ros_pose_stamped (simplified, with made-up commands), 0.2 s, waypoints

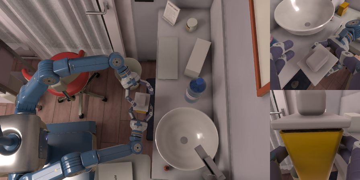R 725 171 92, 25 97 0, 97 -25 0, 64, tips 0 -45 146, 12 38 146, -12 36 146. L 729 177 213, 46 -64 -62, -85 -53 -8, 86, tips 0 52 146, 12 -51 147, -12 -51 147. Camera 746 -169 1416, -4 31 -95, 100 -6 -6
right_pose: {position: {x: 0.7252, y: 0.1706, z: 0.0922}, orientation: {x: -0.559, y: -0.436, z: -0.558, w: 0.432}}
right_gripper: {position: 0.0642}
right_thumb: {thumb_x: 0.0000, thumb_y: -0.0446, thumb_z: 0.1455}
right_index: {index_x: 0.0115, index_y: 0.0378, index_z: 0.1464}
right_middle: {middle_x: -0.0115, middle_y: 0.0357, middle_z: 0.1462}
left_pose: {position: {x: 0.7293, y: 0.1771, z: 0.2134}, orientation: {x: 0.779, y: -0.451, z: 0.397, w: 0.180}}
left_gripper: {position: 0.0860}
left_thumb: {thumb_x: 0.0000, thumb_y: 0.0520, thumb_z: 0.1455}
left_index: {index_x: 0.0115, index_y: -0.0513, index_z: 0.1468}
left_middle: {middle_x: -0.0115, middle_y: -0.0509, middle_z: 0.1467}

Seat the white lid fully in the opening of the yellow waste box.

right_pose: {position: {x: 0.7616, y: 0.1799, z: 0.0935}, orientation: {x: -0.594, y: -0.394, z: -0.588, w: 0.382}}
right_gripper: {position: 0.0490}
right_thumb: {thumb_x: 0.0000, thumb_y: -0.0128, thumb_z: 0.1385}
right_index: {index_x: 0.0115, index_y: 0.0121, index_z: 0.1405}
right_middle: {middle_x: -0.0115, middle_y: 0.0120, middle_z: 0.1405}
left_pose: {position: {x: 0.7545, y: 0.1865, z: 0.2137}, orientation: {x: 0.812, y: -0.408, z: 0.391, w: 0.147}}
left_gripper: {position: 0.0868}
left_thumb: {thumb_x: 0.0000, thumb_y: 0.0518, thumb_z: 0.1454}
left_index: {index_x: 0.0115, index_y: -0.0517, index_z: 0.1468}
left_middle: {middle_x: -0.0115, middle_y: -0.0512, middle_z: 0.1466}
